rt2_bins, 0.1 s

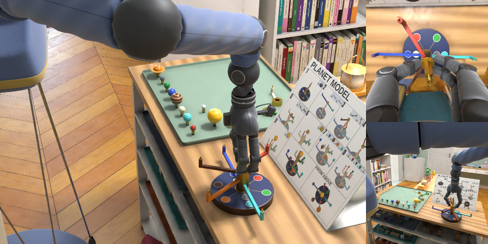R 655 -426 108, 2 -4 -100, 3 -100 4, 28, tips 0 -26 176, 15 26 178, -15 23 177. Base. Camera 274 -1669 1047, 15 83 -53, 98 -18 -1

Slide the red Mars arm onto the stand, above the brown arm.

0 128 128 131 128 128 128 206 128 126 128 128 129 128 128 130 128 128 128 128
